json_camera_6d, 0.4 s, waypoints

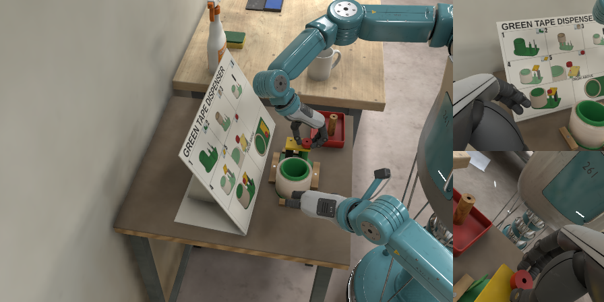R 216 -26 1237, 2 69 73, 99 11 -13, 21, tips 15 29 124, 24 65 125, 6 65 125. L 199 112 1007, 14 11 98, 98 13 -16, 84, tips 15 3 124, 21 -96 125, 4 -96 125. Base. Camera 989, -3 -69 -72
{"right": {"position": [0.216, -0.026, 1.237], "rotation": [0.171, -0.718, 0.674, 0.985, 0.111, -0.131], "gripper": 0.021, "thumb": [0.015, 0.029, 0.124], "index": [0.024, 0.065, 0.125], "middle": [0.006, 0.065, 0.125]}, "left": {"position": [0.199, 0.112, 1.007], "rotation": [0.141, -0.986, 0.085, 0.979, 0.127, -0.157], "gripper": 0.084, "thumb": [0.015, 0.003, 0.124], "index": [0.021, -0.096, 0.125], "middle": [0.004, -0.096, 0.125]}, "base": [0.000, 0.000, 0.000]}

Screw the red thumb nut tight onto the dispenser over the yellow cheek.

{"right": {"position": [0.217, -0.025, 1.238], "rotation": [0.884, -0.355, 0.303, 0.466, 0.635, -0.616], "gripper": 0.006, "thumb": [0.016, 0.048, 0.118], "index": [0.023, 0.056, 0.122], "middle": [0.006, 0.058, 0.122]}, "left": {"position": [0.200, 0.112, 1.007], "rotation": [0.141, -0.986, 0.085, 0.979, 0.127, -0.157], "gripper": 0.085, "thumb": [0.015, 0.004, 0.124], "index": [0.021, -0.096, 0.125], "middle": [0.004, -0.096, 0.125]}, "base": [0.000, 0.000, 0.000]}
